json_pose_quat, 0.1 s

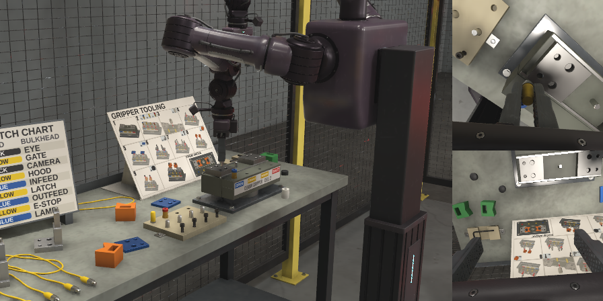R 530 -123 400, 0 0 -100, 0 100 0, 110. L 415 98 149, 0 0 -100, 57 -82 -1, 13. Base. Camera -737 1559 657, 59 -76 -25, -79 -62 1
{"right": {"position": [0.530, -0.123, 0.400], "rotation": [0.001, 0.000, -1.000, 0.001], "gripper": 0.110}, "left": {"position": [0.415, 0.098, 0.149], "rotation": [0.003, -0.955, -0.297, 0.001], "gripper": 0.013}, "base": [0.000, 0.000, 0.000]}

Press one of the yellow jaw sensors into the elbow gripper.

{"right": {"rotation": [0.000, 0.000, -1.000, 0.000]}, "left": {"position": [0.403, 0.042, 0.156], "rotation": [-0.001, -0.973, -0.230, 0.001], "gripper": 0.000}}
